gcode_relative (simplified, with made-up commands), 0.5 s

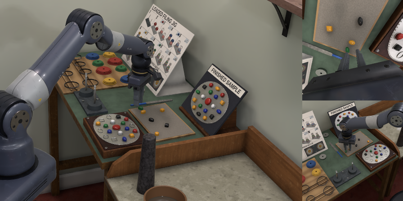R 653 -155 51, -1 1 -100, -100 1 1, 23. Camera -943 -818 972, 83 32 -47, 39 -92 7

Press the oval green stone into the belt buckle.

G91 G1 X14.7 Y-4.8 Z-13.2 A0.0 B-0.2 C-3.5 S23.1
